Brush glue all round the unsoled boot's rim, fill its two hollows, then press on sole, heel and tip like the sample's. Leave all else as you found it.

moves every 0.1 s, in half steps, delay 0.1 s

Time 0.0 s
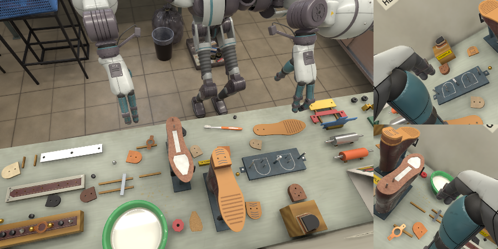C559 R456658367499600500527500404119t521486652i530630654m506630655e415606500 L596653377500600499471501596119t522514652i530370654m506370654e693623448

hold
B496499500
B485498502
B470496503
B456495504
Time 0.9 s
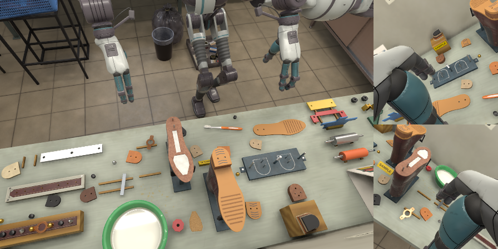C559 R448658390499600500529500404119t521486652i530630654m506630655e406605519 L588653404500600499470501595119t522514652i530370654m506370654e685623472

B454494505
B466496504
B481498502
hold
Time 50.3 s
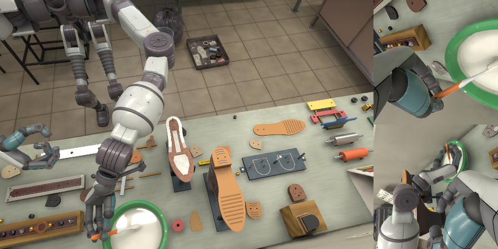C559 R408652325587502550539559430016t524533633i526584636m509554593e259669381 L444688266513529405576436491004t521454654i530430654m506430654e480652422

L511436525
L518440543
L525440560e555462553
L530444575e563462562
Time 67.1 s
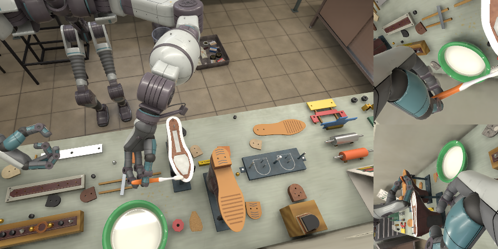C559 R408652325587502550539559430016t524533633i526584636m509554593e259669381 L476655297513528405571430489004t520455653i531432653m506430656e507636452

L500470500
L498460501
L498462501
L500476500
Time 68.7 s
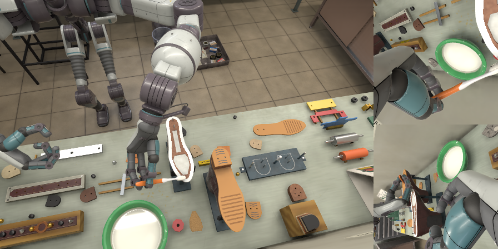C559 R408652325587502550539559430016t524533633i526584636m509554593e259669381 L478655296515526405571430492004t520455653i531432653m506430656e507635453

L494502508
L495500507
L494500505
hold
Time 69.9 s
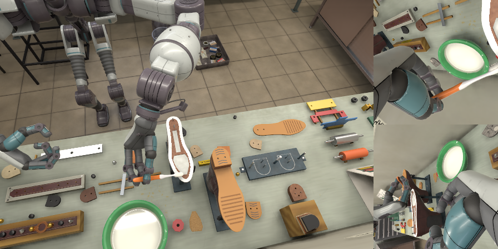C559 R408652325587502550539559430016t524533633i526584636m509554593e259669381 L477651298516526405571430493004t520455653i531432654m506430656e508634454

L500478500e495484497
hold
hold
hold
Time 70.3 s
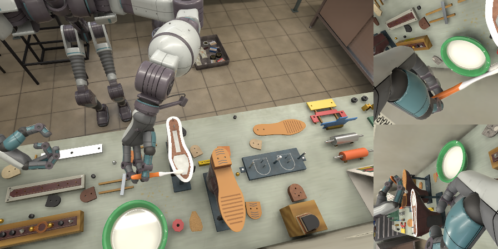C559 R408652325587502550539559430016t524533633i526584636m509554593e259669381 L477646299516526405571430493004t520455653i531432654m506430656e507631454

L498496504500498503500
R501500502 L498492510501496507500
R513500502500502500500 L497488518502494514500
R528500508500506500500 L495488525503492521500
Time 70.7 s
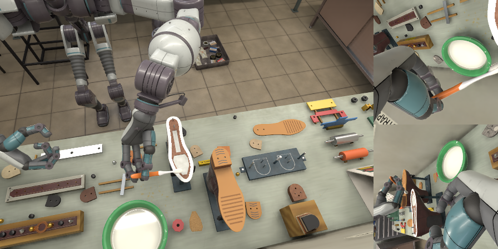C559 R408652325587502550539559430016t524533633i526584636m509554593e259669381 L476646299517527405573432494004t520455653i531432654m506430656e507631454

R550498513498512501500 L494486534502490527500
R570498517498518501500 L494486539503488531500
R589498524500522503500e533446483 L495488544504488533500e525502539
R601500527500526503500 L494490545504488533500
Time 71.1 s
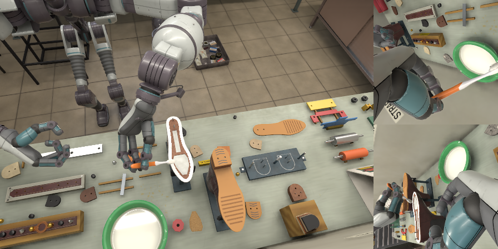C559 R418652327590503543533559426016t524533633i526584636m509554593e263666379 L475643306518532407585447499004t520455653i531432654m506430656e511632460

R607498527498528501500 L493490548504488533500
R608500528498526501500 L495492546504486533500
R601500527500524503500 L494492545503486534500
R593500523500520503500e584482481 L491490545503488534500
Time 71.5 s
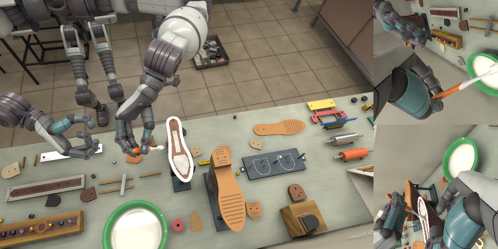C559 R440652332597504526519559421016t524533633i526584636m509554593e276653374 L474641316519539410595470507004t520455653i531432654m506430656e516634470

R577500516500514500500e572494486 L491490545504488533500
R560500512500510500500 L489490543504488533500
R539502506 L490494538503490529500e514502538
R524500503 L492494531502492524500
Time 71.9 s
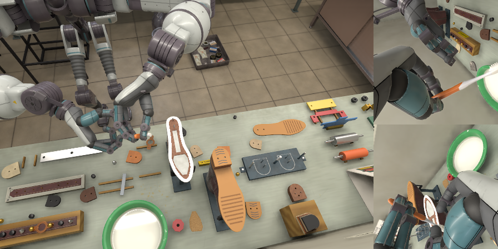C559 R456652335599504516510559420016t524533633i526584636m509554593e291651371 L472639325517545412598491515004t520455653i531432654m506430656e521636479

R510502499 L494496524501494517500
L495498515501496510500
L498500507501498504500
hold
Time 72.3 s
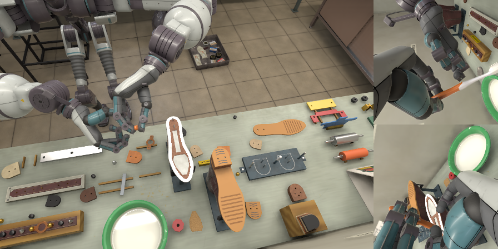C559 R460652336599504514509559420016t524533633i526584636m509554593e294652371 L470639332515549414598507521004t520455653i531432654m506430656e522636485

hold
hold
R506500500
R513500502
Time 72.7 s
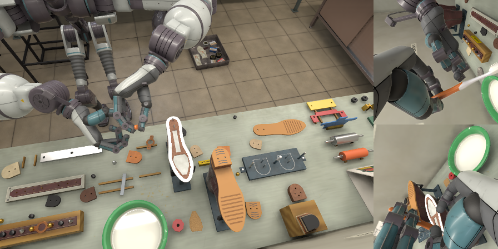C559 R460652336599504514509559420016t524533633i526584636m509554593e294652371 L470639332515549414597508521004t520455653i531432654m506430656e523636485

R521500503502498499500
R529500504e527498498
R532500504502498499500e530496498
R529498504500498497500e527500498
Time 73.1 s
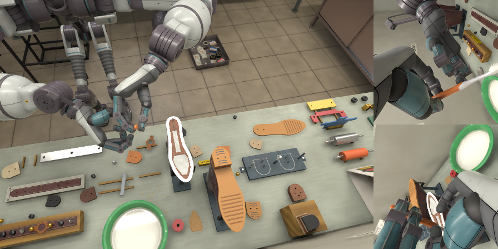C559 R465652336599504515510559420016t524533633i526584636m509554593e298652370 L470639332515549414597507521004t520455653i531432654m506430656e523636485

R524502503
R518500503
hold
hold
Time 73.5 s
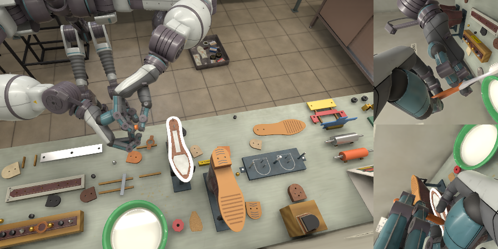C559 R470652337599503516512559420016t524533633i526584636m509554593e303653370 L470639332515549414597507521004t520455653i531432654m506430656e523636485

hold
hold
Rt500502500i500498500
Rt500505500i500495500
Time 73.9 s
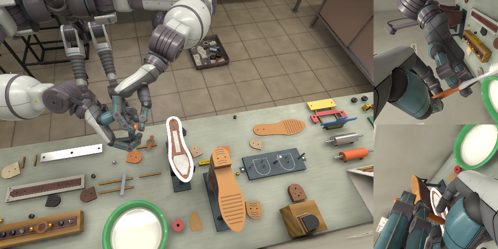C559 R470652337599503516511559420016t524533633i526584636m509554593e303653370 L470639332515549414597507521004t520455653i531432654m506430656e523636485

Ri500495500
Ri500495500
Ri501495500
Rt500501500i501495500
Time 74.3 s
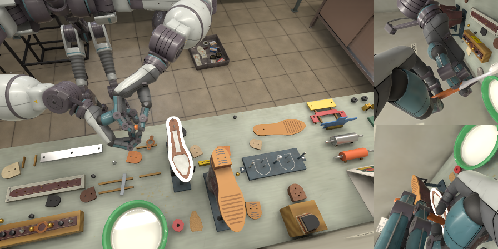C559 R470652337599503516511559420009t524537633i526579636m509554593e303653370 L470639332515549414597507521004t520455653i531432654m506430656e523636485

Rt500502500i501495500
Rt500503500i500495500
Rt500504500i500495500
Rt500504500i500497500
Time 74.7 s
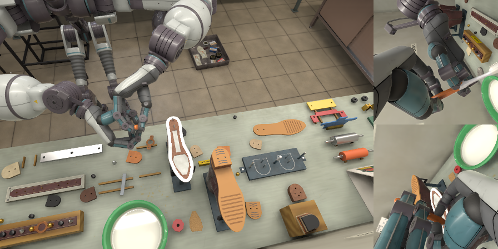C559 R470652337599503516511559420004t524539633i527573636m509554593e303653370 L470639332515549414597507521004t520455653i531432654m506430656e523636485

Rt500500499i500498499
Rt501502498i501497497m500500497
Rt501503498i501496497m500499496
Rm500499496
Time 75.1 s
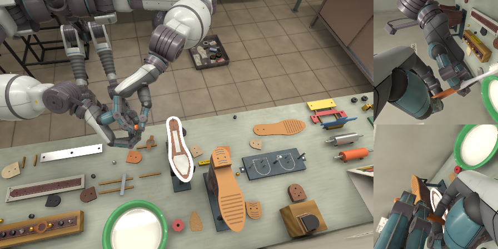C559 R470652337599503516511559420002t524540634i527571636m509554593e303653370 L470639332515549414597507521004t520455653i531432654m506430656e523636485

Rt500504499i501495499m500500496
R500500500m500500496
Rm500500496
Rm500500496 Lt499496499i499505498m500502499
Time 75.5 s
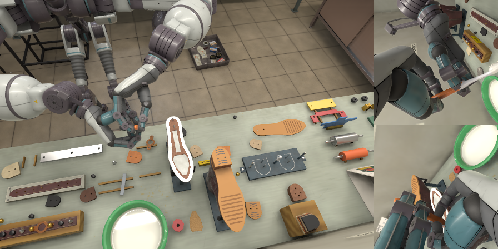C559 R470652337599503516511559420001t524541633i528570636m509554587e303653370 L470639332515549414597507521004t520455653i531432654m506430656e523636485

Lt500498500i500502500m500501500
Rm500500496 Lt500499500i501500500m500499500
Lt500499500i500499500
Lt500500499
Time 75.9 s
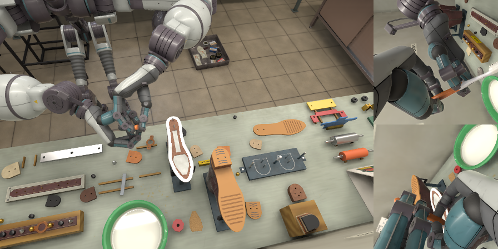C559 R470652337599503516511559420001t524541633i528570636m509554582e303653370 L470639332515549414597507521007t520457654i531431654m506429656e523636485

Rm500501498 L500496506i500499499m500499499
L499492514t500502499i500497499m500497499
L497486524t501506499i500492500m500492499
L494480534t501509500i499488501m500491499
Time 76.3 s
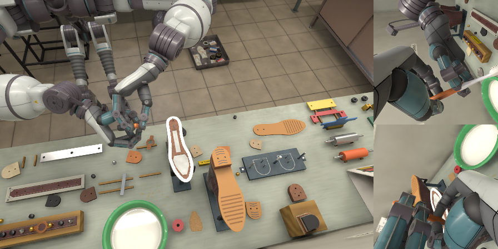C559 R470652337599503516511559420001t524541633i528570636m509555579e303653370 L470638333515549414597507521009t520458653i531429653m506427656e523636486

L494474539501500502500t501508500i499489501m500492499
L493472541504500505500i499494501
R495504504501500502500 L492474533511502509500i500499500m500498500
R491508508500500506500 L491478523516502513500e498484504
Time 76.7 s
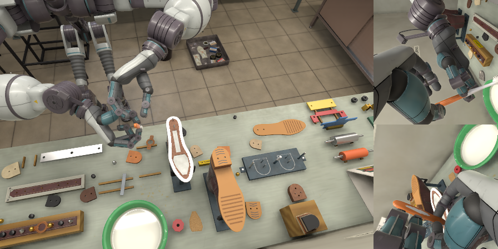C559 R470652337599503516511559420001t524541633i528570636m509555579e303653370 L469634340515550415597508521028t521466653i530417654m506418654e524635492

R487508509498500510500 L489480509521502519500e493480485
R485504513496498517500 L486484502525502523500e491486474
R483502514494498524500 L485492497528502524500e490490469
R486494514493500529500 L486494496528502524500e488488468
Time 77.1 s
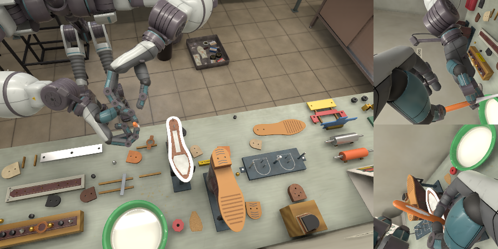C559 R468654339598510516508559420001t524541633i528570636m509555579e301649370 L465629345505564423596518522030t521467653i530417654m506417654e523632490

R491488511492500533500 L488498495529502525500e488492468
R494480508491500536500 L488502495528502526500e490498469
R495482504491500536500 L488506495526502525500e490500469
R498480504491498536500 L488506492528502524500e488500468
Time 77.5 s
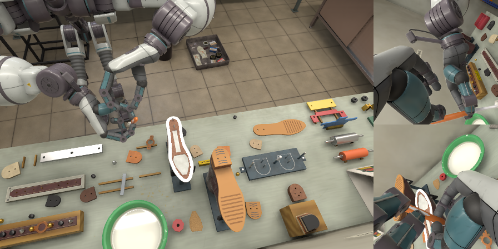C559 R465652342593533515494554416001t524541633i528570636m509555579e304635372 L462629344491578438592531525030t521467653i530417654m506417654e521631483

R497478500491500536500 L488508492528502524500e487500464
R497478500491500536500 L485508492528502524500e487500466
R497478500491500536500 L486510493529502525500i500498501
R500472500493498538500 L482516491528504524500i500495502e488518461
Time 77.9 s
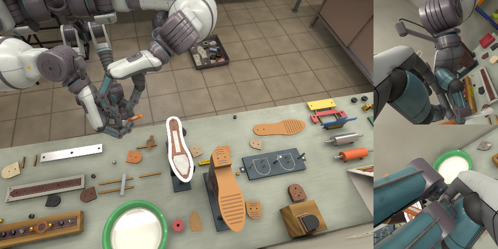C559 R463650342582556512482546413001t523541633i528570636m509555579e311622375 L459630344475586455585542532028t521467653i529421653m506417654e518631476

R504470499493500541500 L479524491524504519500i501491503e490528464
R507468499492500543500 L477530491522502513500i502488503e491538465
R510464502492500543500 L475534495516502507500i502484504e494532474
R513464502492500543500 L472540495511502501500i502481504e495524478
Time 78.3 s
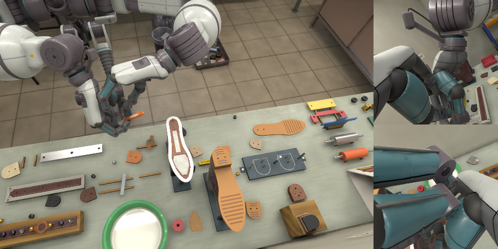C559 R461648341570571509474537411001t521541633i528570636m509555579e317614378 L458628343457585470577552538024t521467653i529428652m506417654e516635469

R515466503494500539500 L469538495506502495500i503479504e495514485
R514474498497502537500 L471534496i503480504e496504493
R512488495502500530500 Li504489502e499496498
L477522501499504490500t501502501
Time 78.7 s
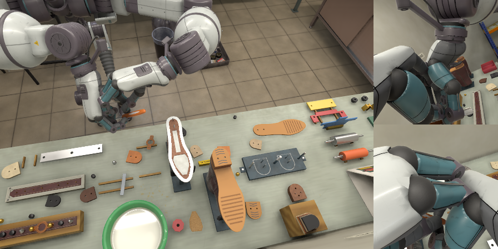C559 R460644341561579505469529409001t522541633i528570636m509555579e322608381 L457631342453585475574553541029t521466653i529413655m506419654e516639467

Li504494500m500497501
Lt501503501i504495500
L476520502t501504501i504496500
Li504496500m500497501 B501501500
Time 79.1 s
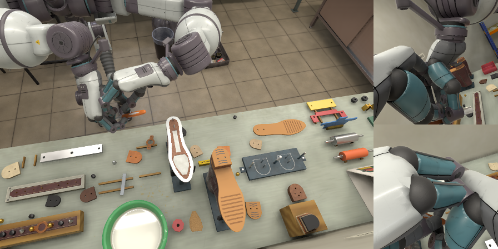C559 R460645341560580505469529409001t522541633i528570636m509555579e323608381 L457631342452584475573554542029t521465653i529413656m506418654e516640467

Lt501505501i504497500 B502504501
Lm500496502 B503508503
Li503497501 B505511504
Lt501505501 B507514504
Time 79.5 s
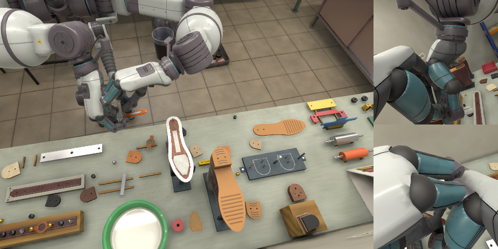C559 R462644341560580504469528409001t522540634i528569636m509555579e325607381 L459630342452584475573554542029t521466653i530414655m506418654e518639467

Li503497501m500495501 B508517505
Lt502506501i503498500 B509520506
B511523507
B512525508
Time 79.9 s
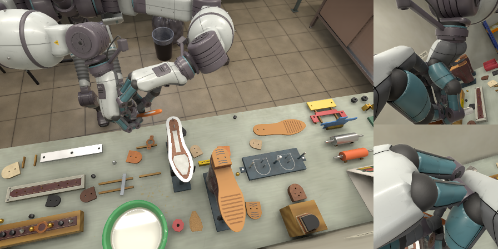C559 R472645342560580505470528409001t522540634i528569636m509555579e335607379 L470631343453584474572554543029t521466653i530415655m506419654e527639468

Li502497501m500493502 B513528509
B513530509
Li502498501 B514532509
Li502498500m500492502 B516533510
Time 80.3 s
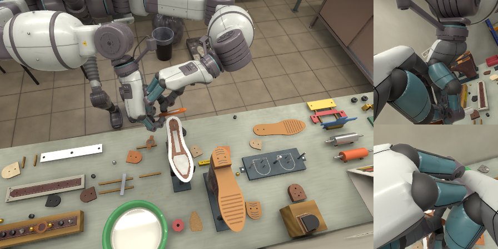C559 R490645343560580507472528408001t522540634i528569636m509555579e352607377 L488631344453584473571554545029t521467653i530416655m506419654e541639471

B517535511
Li502498500 B517537512
Lt501506501i502498500m500491502 B517538512
B518539512
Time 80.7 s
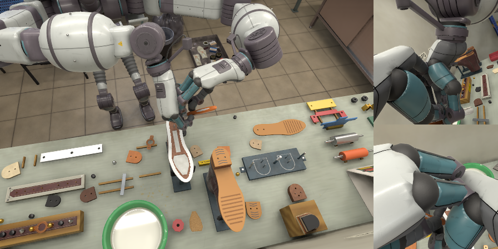C559 R512645345559580508475528407002t522540634i528569636m509555579e373607375 L510631346454584471570554547029t521467653i530416655m506419654e559639474

B518540512
Rm500501500 Lm500491502 B518540512
Li502499501 B518540512
Ri500497498 Lm499490502 B518540512
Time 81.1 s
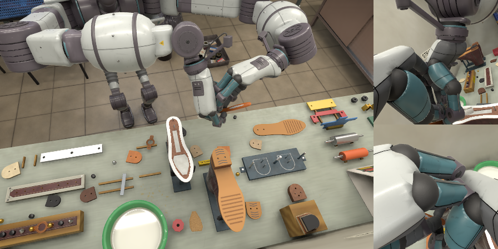C559 R534645348559580510478528407002t522540634i528569636m509555579e397607373 L532631349455584470568554550029t521467653i530416654m506418654e579639479

B518539512
Li502499500 B518539512
Lm500489502 B518538512
B517537511
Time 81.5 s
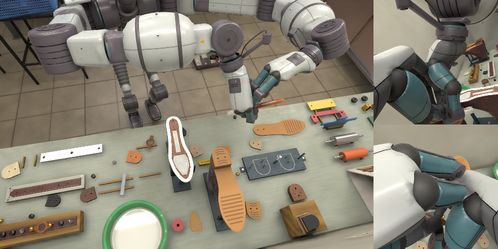C559 R563645352558580513482528406002t522540634i527569635m509556579e422607372 L560631353457584468566554552029t521467653i530416655m506418654e599639485

Rt503507497i501495498 B516535511
R513488500 B515534511
Li502500500m500489503 B515532510
Lt502506500m500488503 B514530509
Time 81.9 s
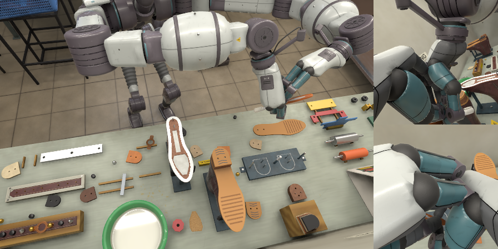C559 R585645357558580515485528405002t522540634i527569636m509556579e444607372 L583631358458584467564554555030t521467653i530416655m506418654e618639491

B513527508
B511525508
Lm499488503 B510523507
B509520506
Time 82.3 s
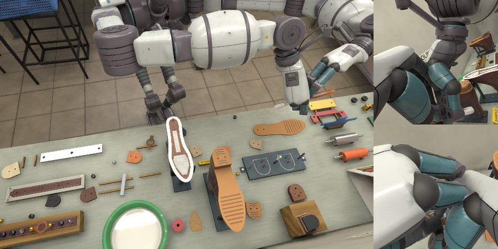C559 R603645361558580516487528405002t522540634i527569636m509556579e461607372 L600631362459584466563554556030t521467652i530416655m506418654e632639496

Lt501506502 B508517505
Lm500488503 B507514504
B505511503
Li502501499m500487503 B504507503
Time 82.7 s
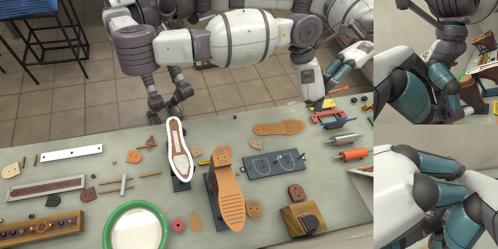C559 R613645364557580517489528405002t522540634i527569636m509556579e472607373 L610631364459584465562554557030t521467653i530416655m506418654e640639499

B502504502
hold
Li502500500
hold
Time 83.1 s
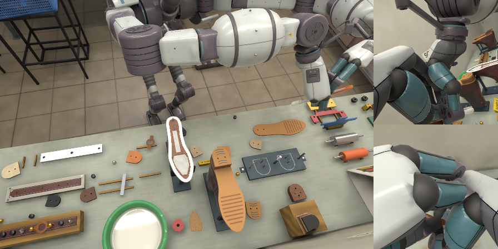C559 R617645365557580517489528405002t522540634i527569636m509555579e475607373 L614631365459584465562554558029t521467653i530417654m506417655e643639500

hold
hold
R497512505500500503500 L500500500500500500500i502500501
R489526509498500504500 L500500500
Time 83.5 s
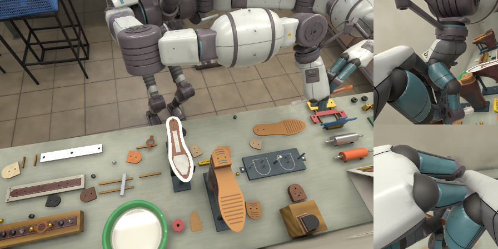C559 R617645365557580517489528405002t522540634i527569636m509555579e475607373 L614631365460584465562554558029t521467653i530417654m506417655e643639500

R482548513496498520500 Lt501506501m499494501
R480562525494498524500e515494508 Lt500498499i499500500m500508498
R470582533494498524500e511500504 Lt499495499m500510498
R462590535493498522500e504506499 Li498500500m500508498
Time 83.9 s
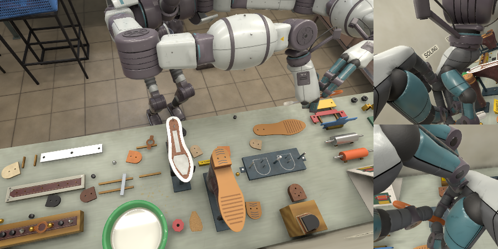C559 R613654368554583515488525404002t524540634i527569636m509556579e473609372 L614631365459584465561554558040t523472654i531417655m505408657e643640500

R455596533493498522500t500506498e503508497 Lm500504499
R452596530493500519500e505512496
R450594527493500519500e500514494 Lt500499500
R447592524491498521500e500514494
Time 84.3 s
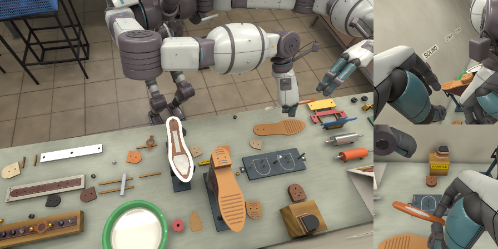C559 R603674375541591510486517403002t523540634i527569636m509556579e473610371 L614631365459584465562554558031t522468653i530417655m506416655e643639500

R439586518493498522500e498512494
R432580513494498521500e492508494
R423572508493500519500
R415564505493500519500
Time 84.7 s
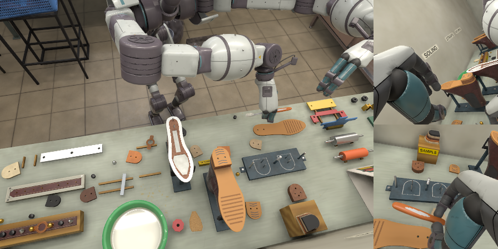C559 R590693378528596505485509402001t523540634i527569636m509556579e472613370 L614631365459584465562554558031t522468653i530417655m506417655e643640500

R409558504491498521500e474502491
R408554503491498521500e472498492
R409554507493498519500e476498494
R411556510494500521500e484506493
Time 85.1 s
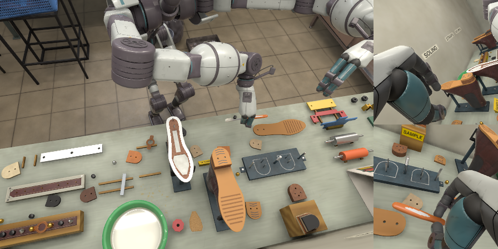C559 R570706379514599499485501401001t523540634i527569636m509556579e467614367 L614631365459584465562554558031t522468653i530417655m506417655e643640500

R424554510494500518500e493510495
R441552508495500515500e503510497
R461540504495500512500
R478528505498500510500
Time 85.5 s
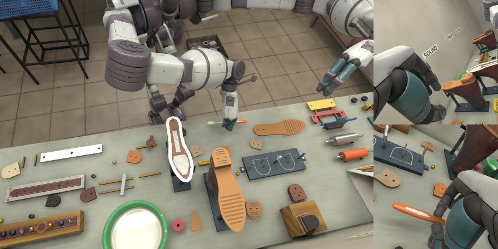C559 R553718381503600494486494401001t523540634i527569636m509556579e464615366 L614631365460584465562554558031t522468653i530417655m506417655e643640500

R490514503
hold
hold
hold
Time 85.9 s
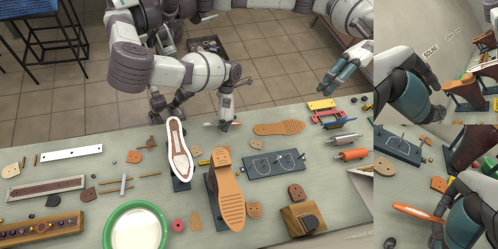C559 R550722381498600493486493401001t523540634i527569636m509556579e465617366 L614631365460584465562554558031t522468653i530417655m506417655e643640500

R500504500
R500508500
R500510500
R500510500
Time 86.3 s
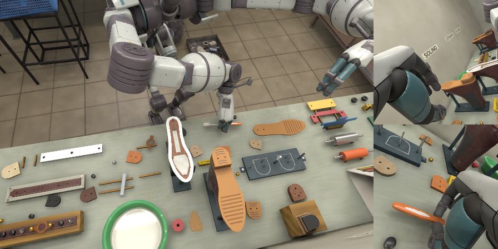C559 R550722381498600493486493401001t523540634i527569636m509556579e465617366 L614631365460584465562554558031t522468653i530417655m506417655e643640500

R500512500
R500512500
R502512499
R500512500
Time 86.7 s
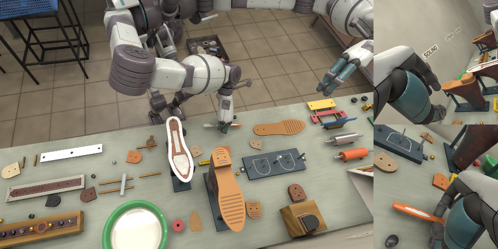C559 R550724381498600493486493401001t523540634i527569636m509556579e466619365 L614631365460584465562554558031t522468653i530417655m506417655e643640500

R500512500
R500510500
R500500500
hold
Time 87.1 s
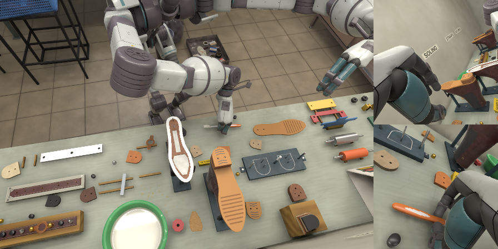C559 R550726381498600493486493401001t523540633i527569636m509556579e467620365 L614631365460584465562554558031t522468653i530417655m506417655e643639500

hold
hold
hold
hold
